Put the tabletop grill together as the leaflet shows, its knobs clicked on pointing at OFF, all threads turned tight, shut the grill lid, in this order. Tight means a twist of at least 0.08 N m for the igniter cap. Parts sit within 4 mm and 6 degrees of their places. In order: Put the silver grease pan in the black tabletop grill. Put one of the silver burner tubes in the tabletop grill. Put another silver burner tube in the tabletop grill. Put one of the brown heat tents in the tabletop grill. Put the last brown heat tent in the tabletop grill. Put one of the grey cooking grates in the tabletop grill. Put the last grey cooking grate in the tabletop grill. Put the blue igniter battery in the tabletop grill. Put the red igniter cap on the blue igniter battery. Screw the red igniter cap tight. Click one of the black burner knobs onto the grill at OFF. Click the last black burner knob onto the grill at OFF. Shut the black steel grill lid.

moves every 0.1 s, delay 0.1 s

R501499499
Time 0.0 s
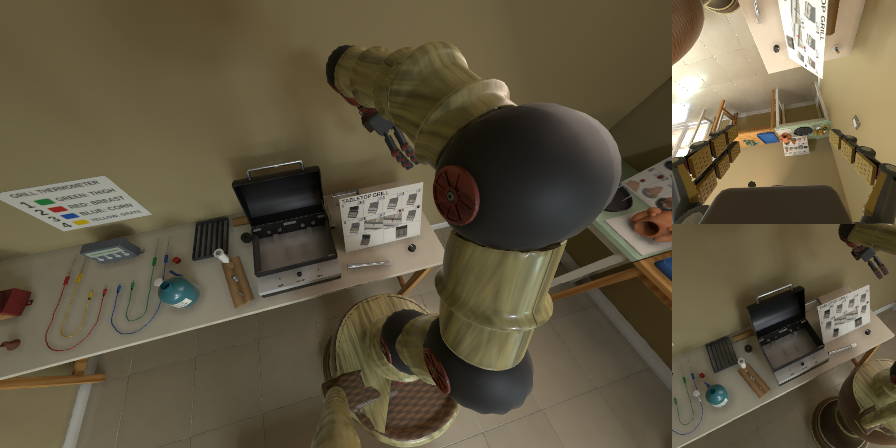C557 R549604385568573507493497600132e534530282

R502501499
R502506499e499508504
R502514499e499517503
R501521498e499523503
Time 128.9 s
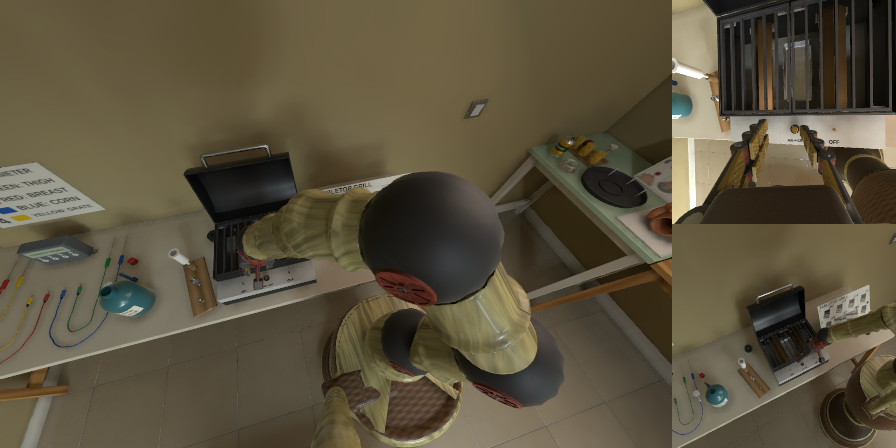C557 R432678322472595515593524527052e519540275

B502523500
B502529500
B502536500
B502542500
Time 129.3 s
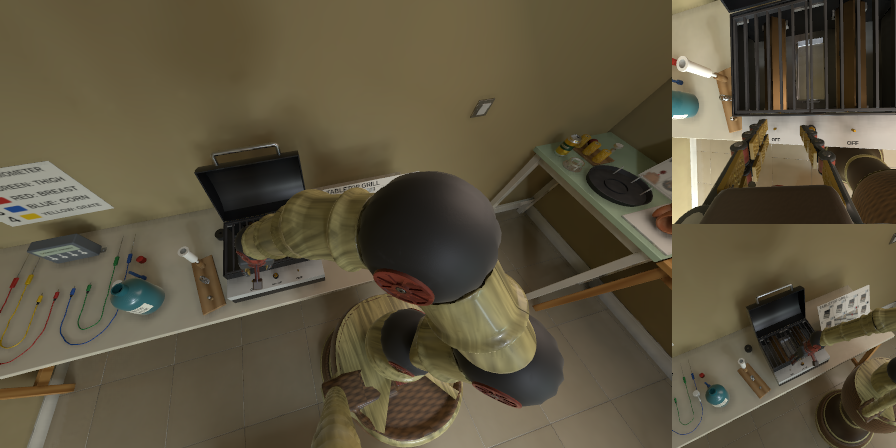C557 R432678322472595515593524527052e520540276

B503547500
B503551500
B503555500
B503558500
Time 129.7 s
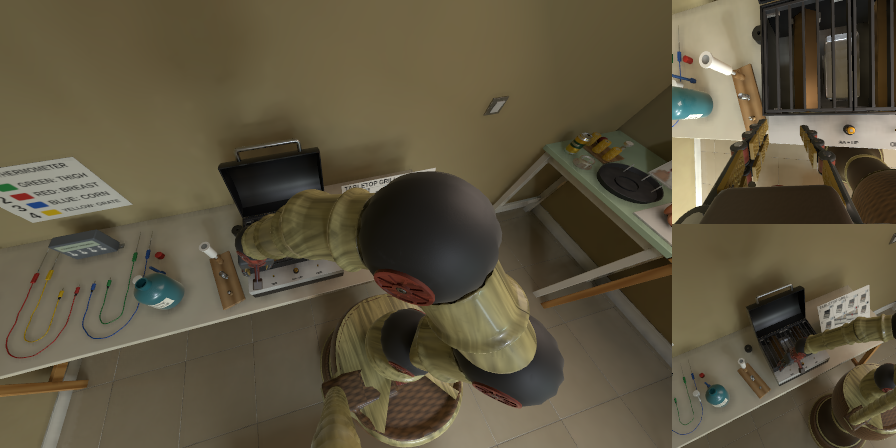C557 R432678322472595515593523527052e521540276

B504561500
B504562500
B504562500
B503561499
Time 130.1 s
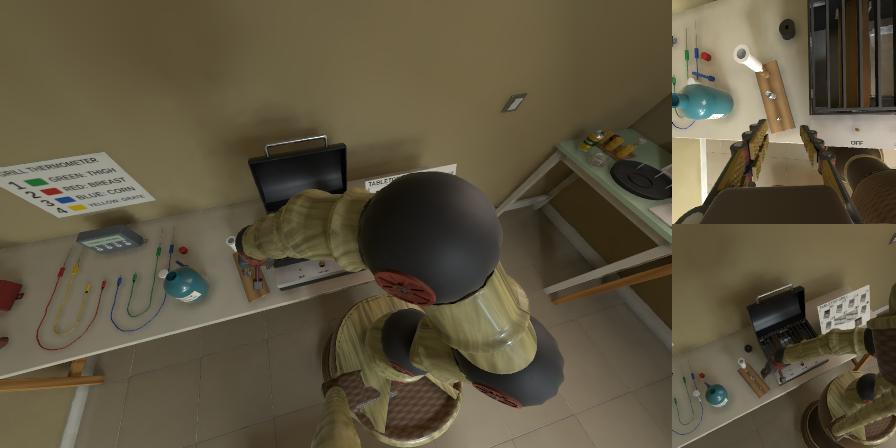C557 R433678322472595515593523527052e522540276

B503560499
B503559500
B503556500
B503551500
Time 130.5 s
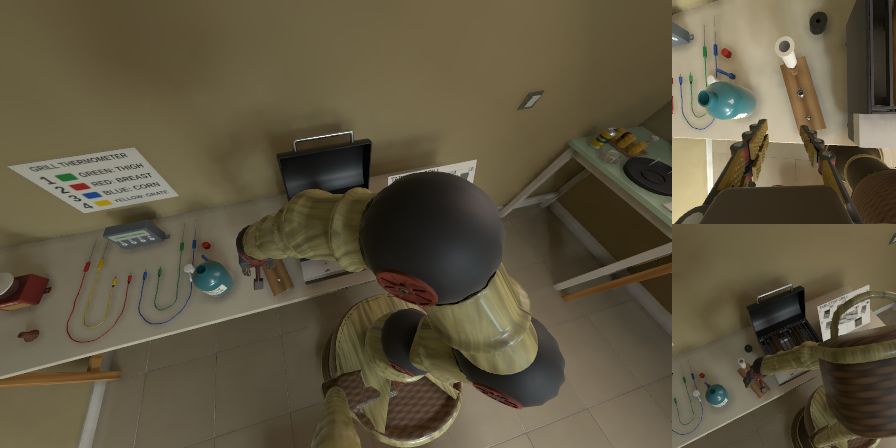C557 R433678322472595515593523527052e522539276

B503547500
R503498500 B503542500
B502536500
B502530500
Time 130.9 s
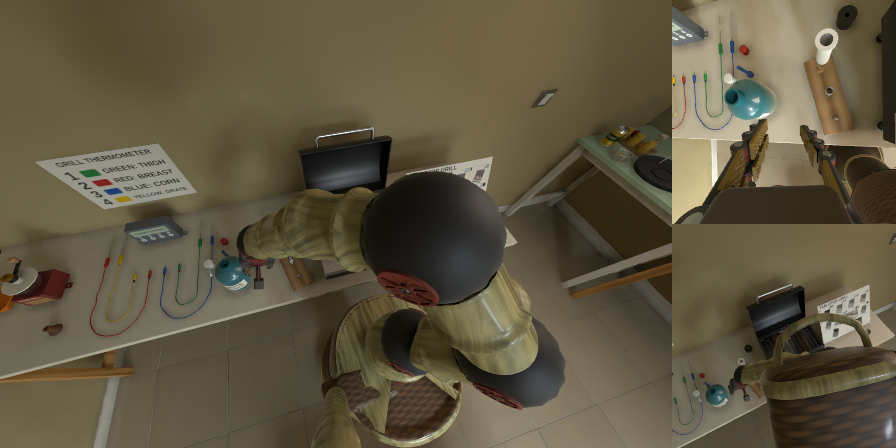C557 R433678322472595515593523527052e522539276

B501524500
B501517500
B501509500
hold
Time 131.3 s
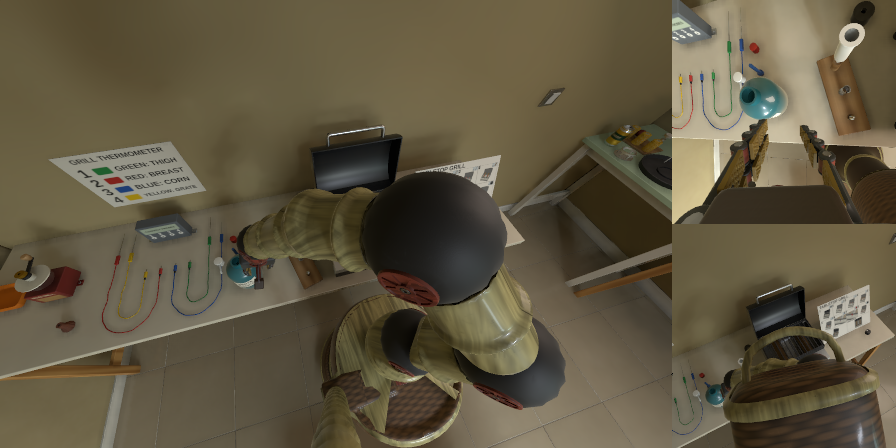C557 R434678322472595515593523527052e521539276

hold
hold
hold
hold
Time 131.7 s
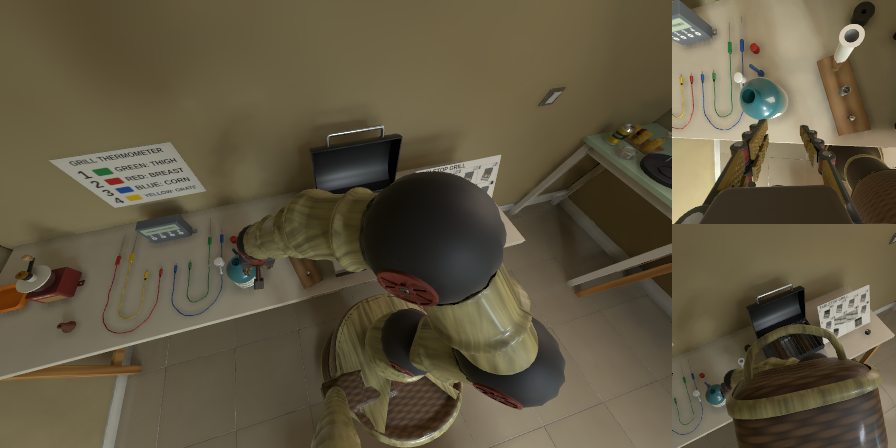C557 R433678322472595515593524527052e519539275

R490500507502492499500
R481501516505484497500
R471503526506476495500
R464504532507472493500
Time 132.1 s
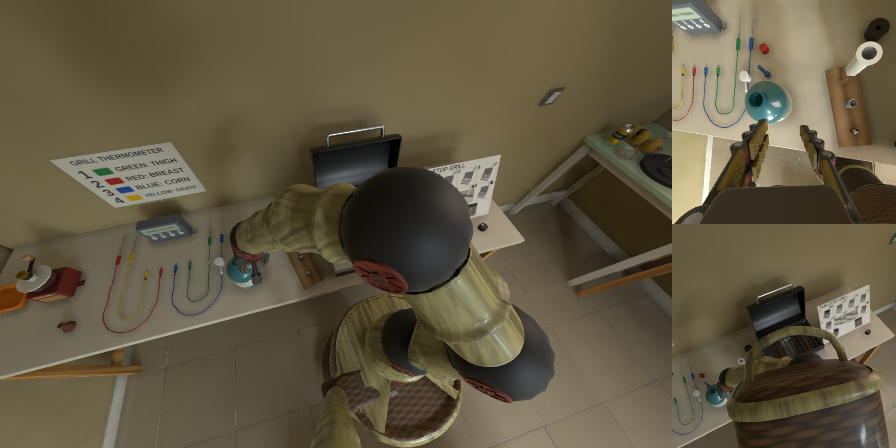C557 R427679326473595515589519542052e515541278

R461503537507469492500
R460502538506469492500
R461501539505469492500
R462501541504469491500
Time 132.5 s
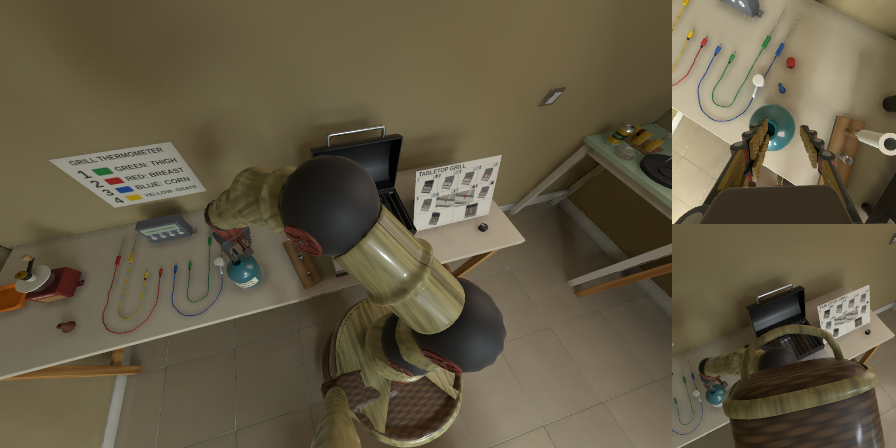C557 R410681341479597512563505578052e499547289

R462500542502469491500
R461501542501470491500
R463501540501472492500
R466502537500474493500
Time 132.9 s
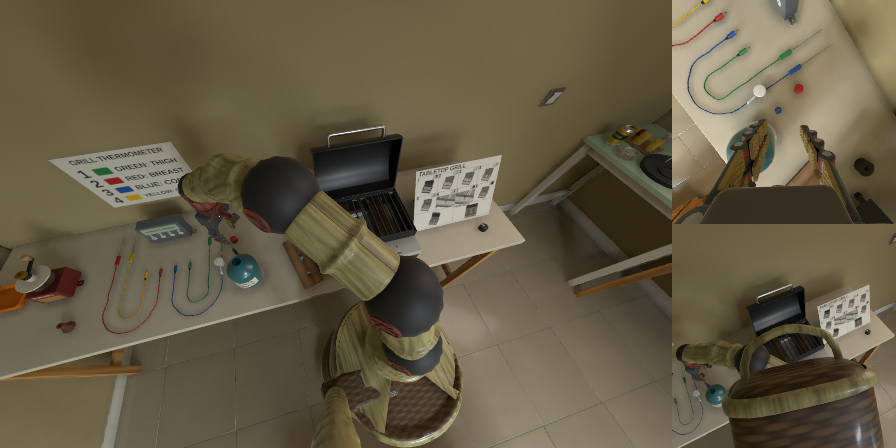C557 R393682359489599506523497597052e481560303

R470509535499476494500
R472520533498477495500
R477535527499481496500
R484547519500487497500
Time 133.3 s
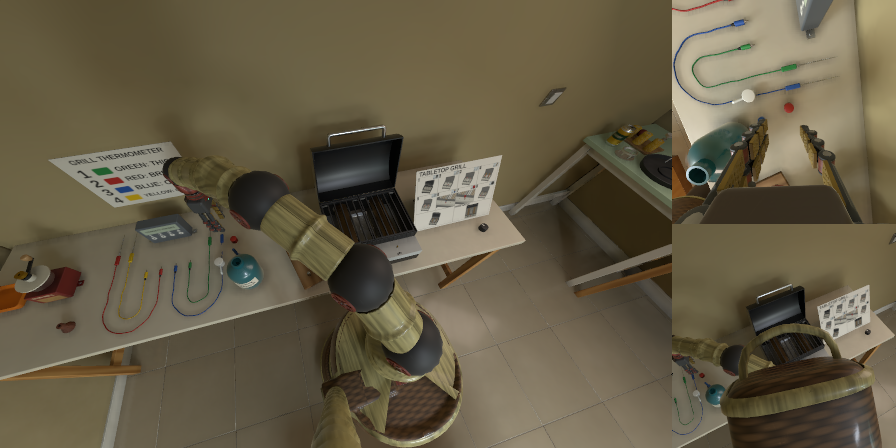C557 R380688373498600500488499599052e466579315

R492551509500493499500
R497547503500497501500
R500537501
R502528499501500501500
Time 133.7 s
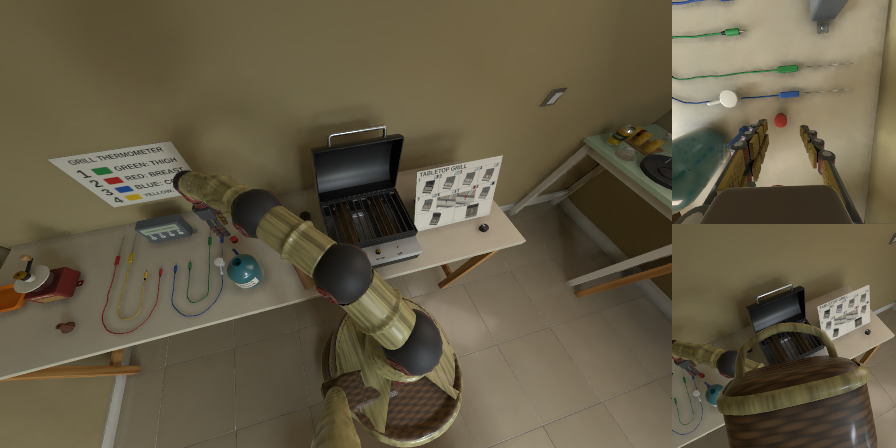C557 R377709377501600499478501598052e459599321

R502516499
hold
R501499499
hold
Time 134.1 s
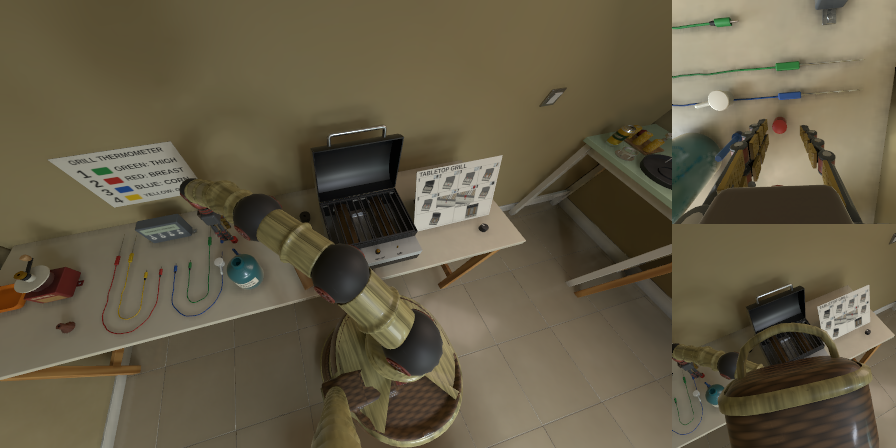C557 R377716377500600500478500598052e457604322

hold
hold
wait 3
R504510496
R506521494
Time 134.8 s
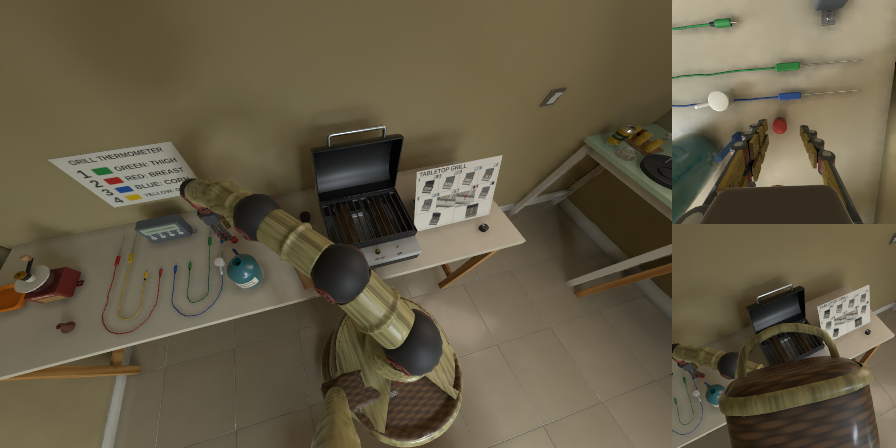C557 R376716377500600500478500598052e457604322

R507525493
R504517496
R503508497
R503502498
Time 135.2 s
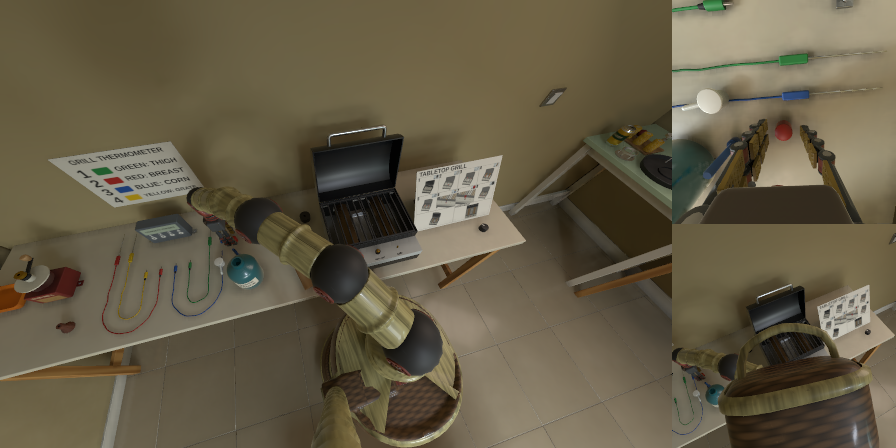C557 R378726375500600500478500598052e457607322

hold
R502498499500500500460
R501497500500500500460
R502498499500500500460
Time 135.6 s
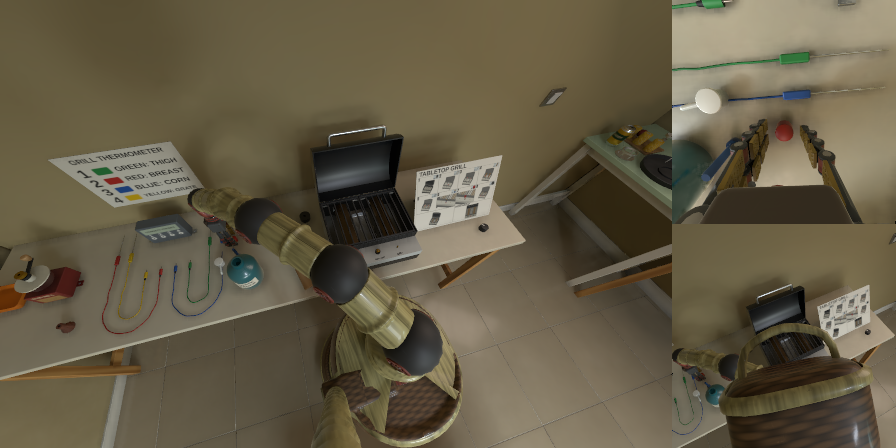C557 R378726375500600500478500598052e457608322

R502498499
Re502520498
R501497499500500500460
R502498499500500500461
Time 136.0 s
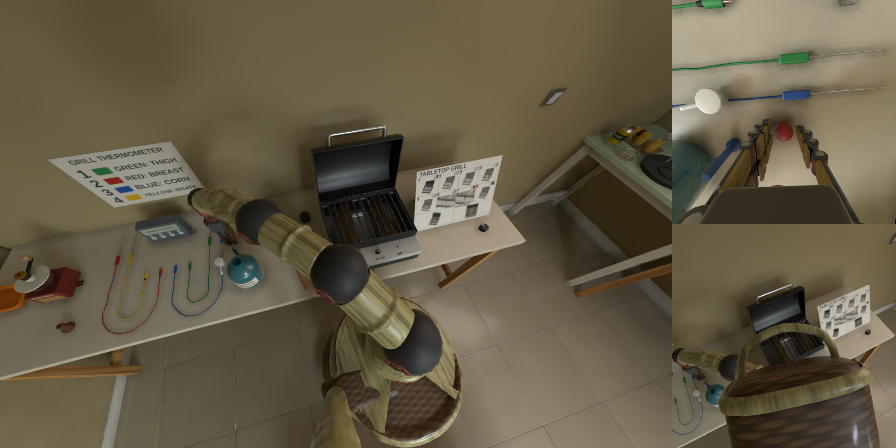C557 R378726375501600500478500598035e457608322

Re500514500
hold
hold
hold
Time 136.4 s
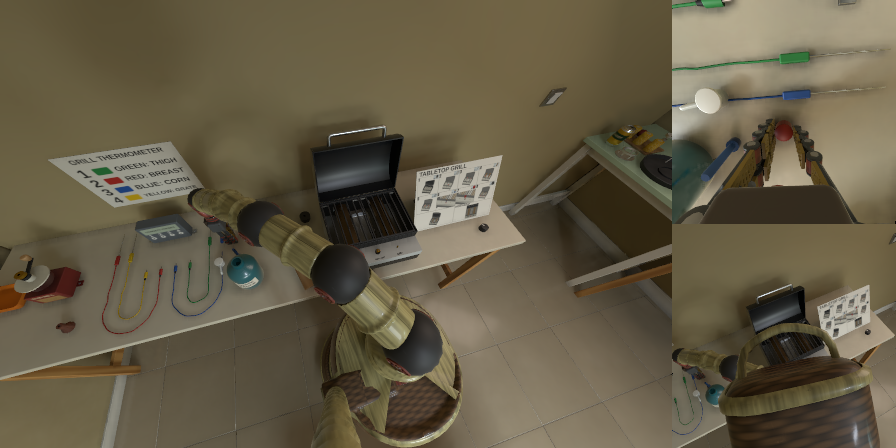C557 R378726375501600500478500598028e457610322

hold
R501481499
R501464499
R501445499e504480497
R503439498500500500500e505478496
R502434499e505478496
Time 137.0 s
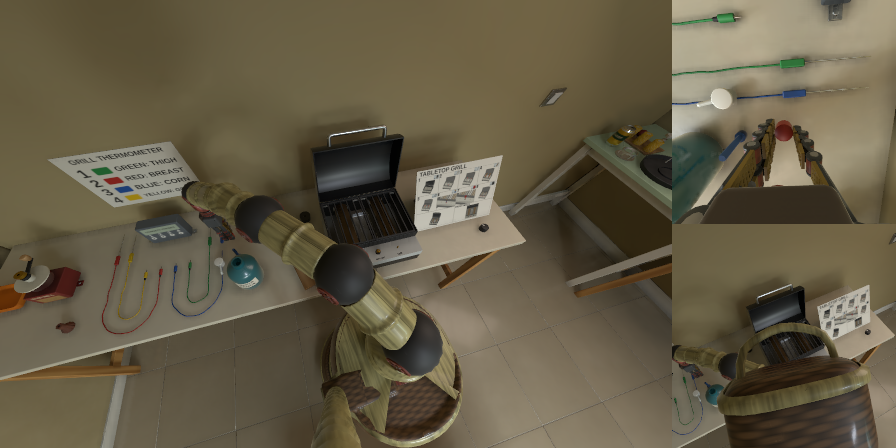C557 R379714375500600500478500598028e460601320

R502435498501500501500
R502438496502500504500
R502442493505500507500
R502459493510500513500
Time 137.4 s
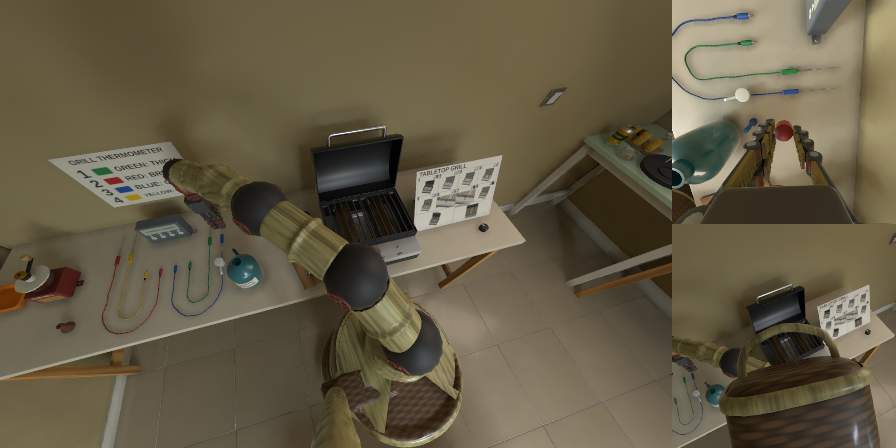C557 R378688375497600502478497598028e465586316

R502479494513500519500
R501491501512500518500
R499492509510500513500
R498496510505500507500
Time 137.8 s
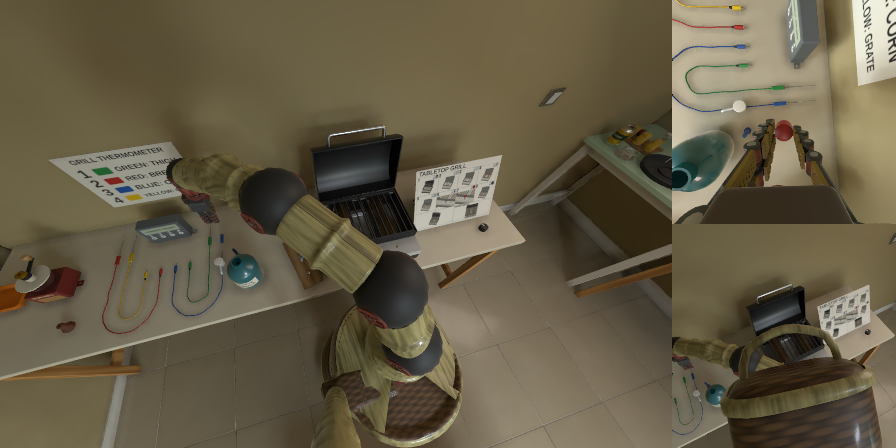C557 R378676374474595518481477596028e477569308

hold
hold
hold
hold
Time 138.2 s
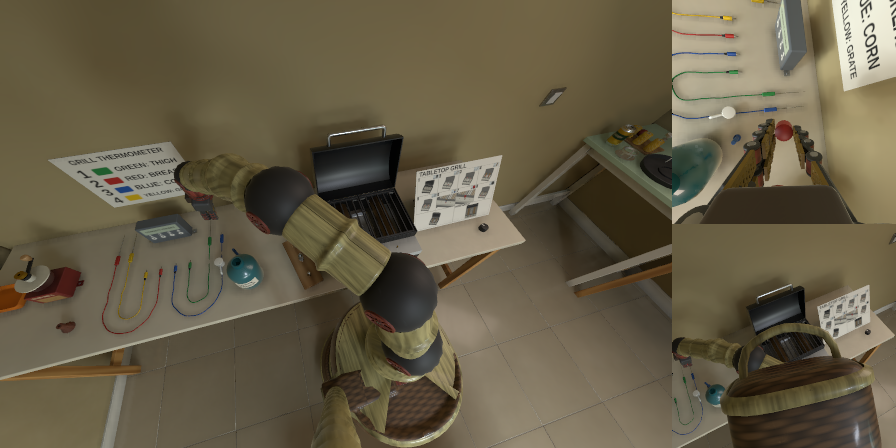C557 R377676376469593522483472595028e479568307

hold
hold
Re493497504
hold
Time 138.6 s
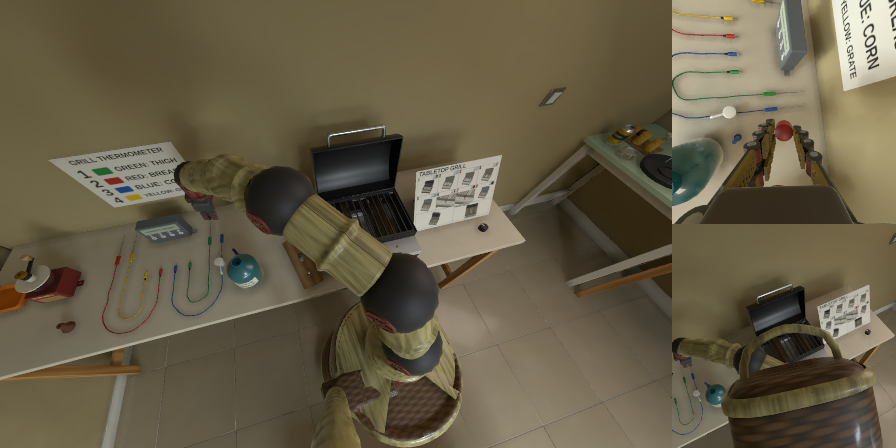C557 R377676376469592522483472594028e479568307

hold
R502497498
hold
B500498500
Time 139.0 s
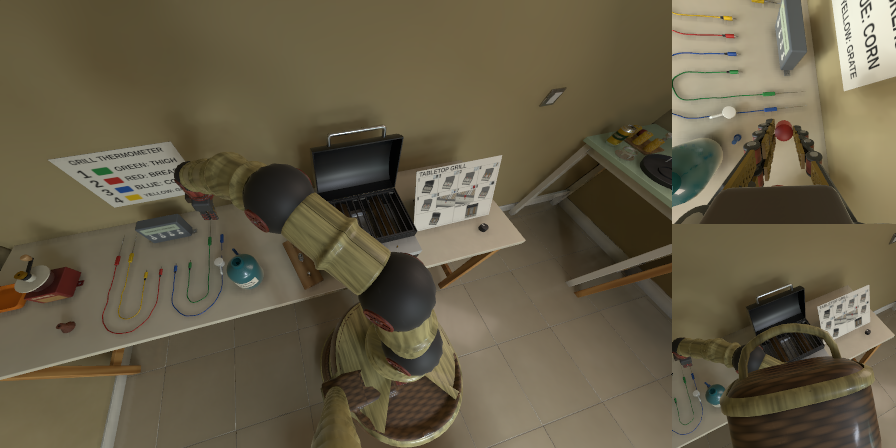C557 R377676376469592522483472594028e479567307

B499491500
B498480500
B496468500
B495458500
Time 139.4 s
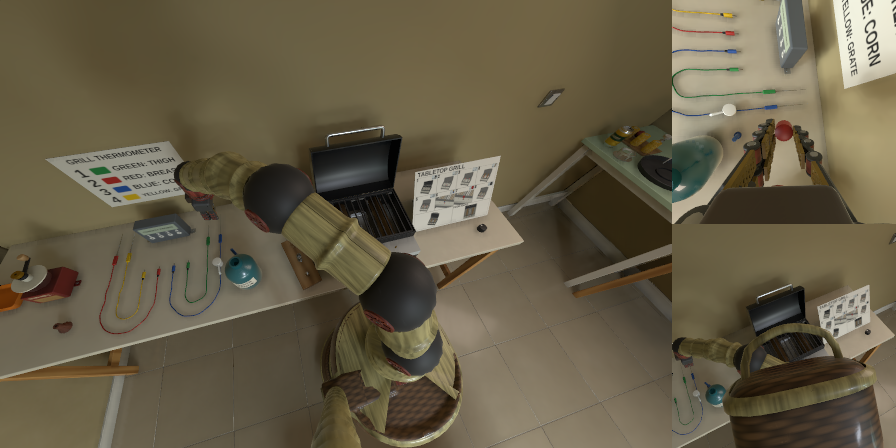C557 R379676376469593522483472594028e482566307

B494449500
B494442500
B493436499
B492433499
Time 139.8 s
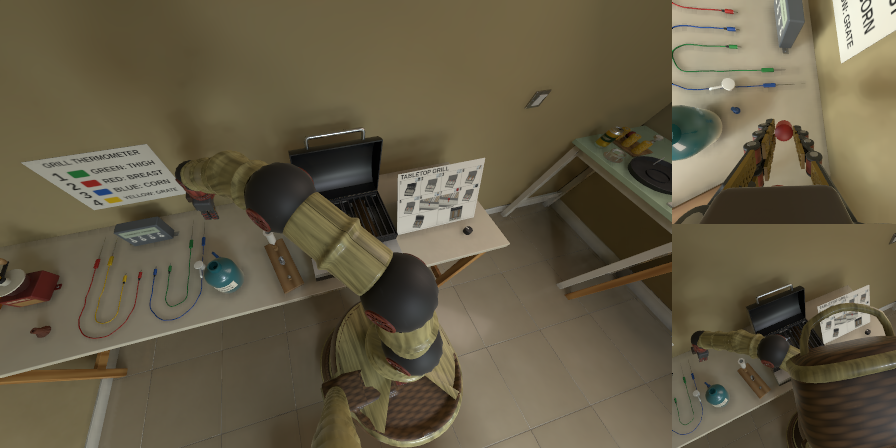C557 R378675376469592522483472594028e480566307

B492431500
B492431500
B492433499
B493437499
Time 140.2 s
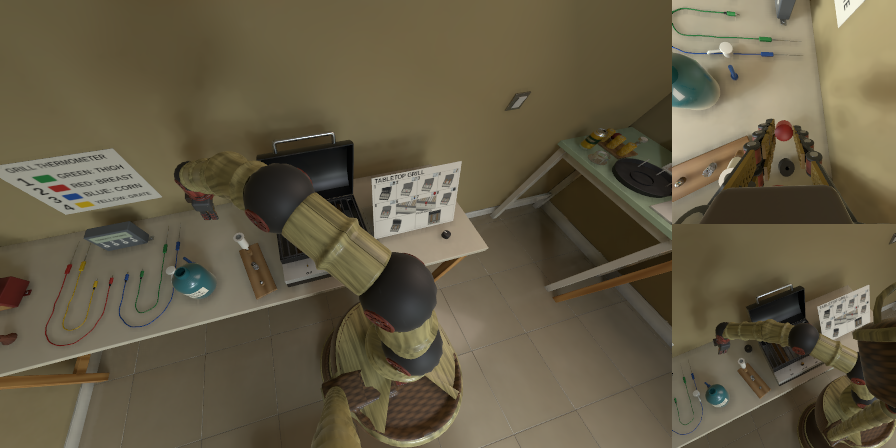C557 R377676376469592522483472594028e479567307

B494443500
B495450500
B495459500
B496470500
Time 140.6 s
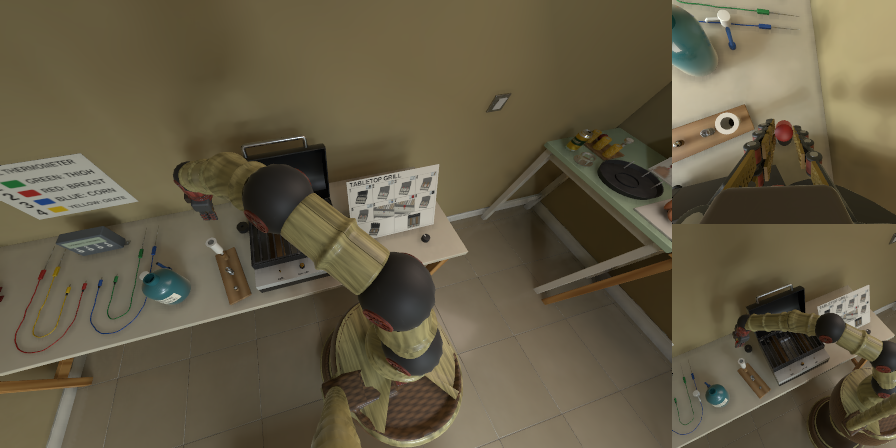C557 R376676376469592522483472594028e477567307

B498481500
hold
hold
hold
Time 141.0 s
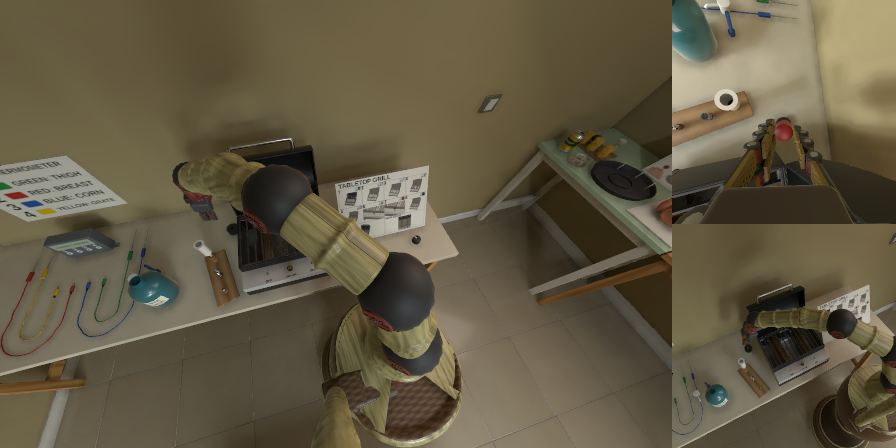C557 R376676375468592522483472594028e476568307

hold
hold
R516497490501495499500
R526499481503489497500
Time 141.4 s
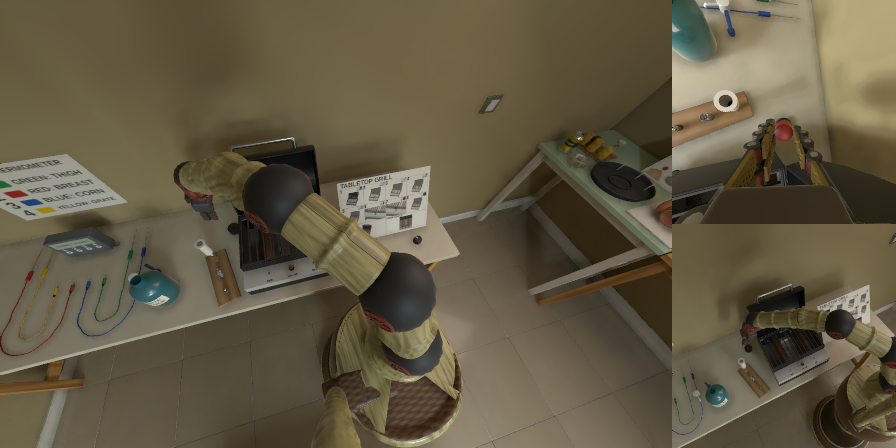C557 R378676376469593522483472594028e480567307

R538500472504483494500
R545499467504479492500
R550500466503477491500
R551501467503476490500
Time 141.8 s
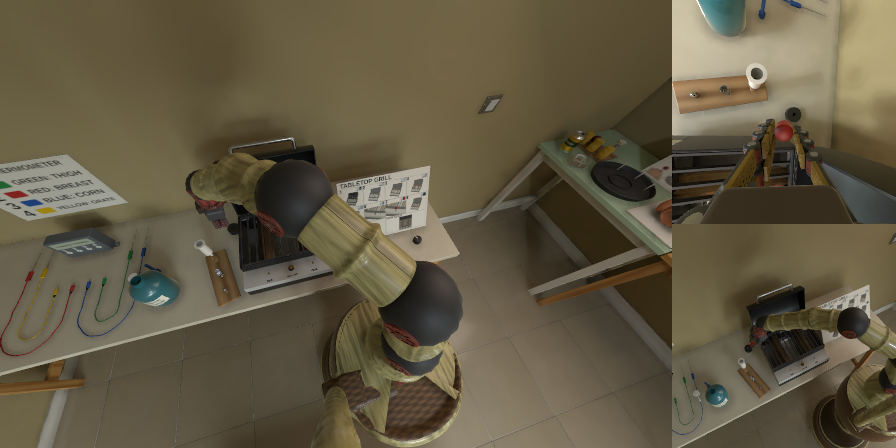C557 R389676367470593521465469588028e488559300

R552501469502475489500
R552501469501475489500
R553500470501474489500
R554500470500474488500
